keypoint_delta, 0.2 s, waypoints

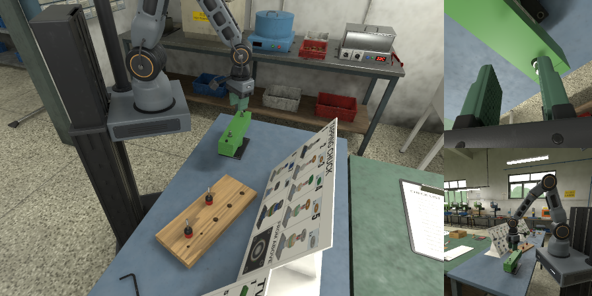R 67 462 833, 1 100 1, -57 0 82, 38. Base. Camera 645, 1 63 78, 100 -1 0

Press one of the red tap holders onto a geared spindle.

R477495443513501505483501490 B500500500
